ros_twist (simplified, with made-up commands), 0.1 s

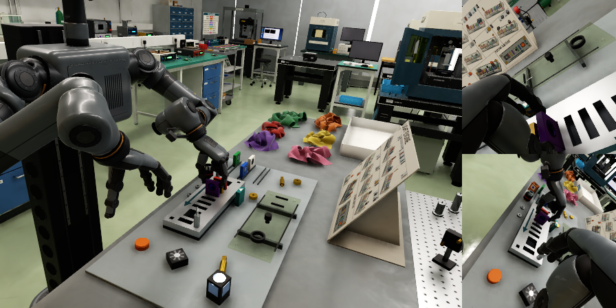R 485 -264 185, -1 -1 -100, 11 99 -1, 96, tips 17 -13 122, 29 106 123, 6 107 125, -18 107 121. L 494 57 84, 1 1 -100, -98 -20 -2, 22, tips 17 -21 124, 26 -75 125, 6 -45 63, -14 -42 57. Base. Camera 888 -692 545, -38 83 -40, 89 44 7

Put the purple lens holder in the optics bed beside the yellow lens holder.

right_twist: {linear: {x: 0.000, y: 0.000, z: 0.000}, angular: {x: 0.00, y: 0.00, z: 0.00}}
right_gripper: {position: 0.096}
right_thumb: {thumb_x: 0.000, thumb_y: 0.000, thumb_z: 0.000}
right_index: {index_x: 0.000, index_y: 0.000, index_z: 0.000}
right_middle: {middle_x: 0.000, middle_y: 0.000, middle_z: 0.000}
right_ring: {ring_x: 0.000, ring_y: 0.000, ring_z: 0.000}
left_twist: {linear: {x: 0.000, y: 0.000, z: 0.000}, angular: {x: 0.00, y: 0.00, z: 0.00}}
left_gripper: {position: 0.007}
left_thumb: {thumb_x: 0.000, thumb_y: 0.000, thumb_z: 0.000}
left_index: {index_x: 0.000, index_y: 0.000, index_z: 0.000}
left_middle: {middle_x: 0.000, middle_y: 0.000, middle_z: 0.000}
left_ring: {ring_x: 0.000, ring_y: 0.000, ring_z: 0.000}
cmd_vel: {linear: {x: 0.000, y: 0.000}, angular: {z: 0.00}}
